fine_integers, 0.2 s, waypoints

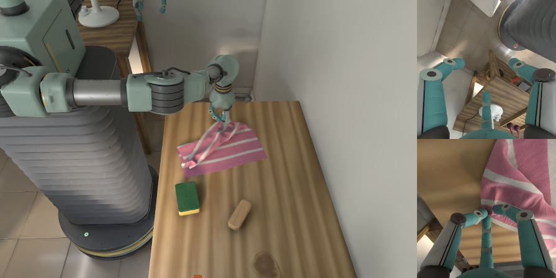R 569 25 815, 0 0 -100, -66 -75 0, 11, tips 0 -7 146, 20 11 146, -9 5 146. L 298 323 1095, 0 0 -100, -42 -91 0, 89, tips 0 53 147, 45 -26 147, -46 -27 147. Camera 503 -720 1602, 1 63 -77, 100 -2 0
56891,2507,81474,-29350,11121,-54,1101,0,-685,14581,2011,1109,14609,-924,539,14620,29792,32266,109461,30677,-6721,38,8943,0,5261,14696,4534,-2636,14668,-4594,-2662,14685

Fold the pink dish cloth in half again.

57442,1717,83306,-29600,10048,-247,0,0,-481,14502,2030,1170,14652,-338,205,14398,29884,32281,109431,30692,-6720,21,8966,0,5259,14701,4528,-2658,14667,-4640,-2615,14654
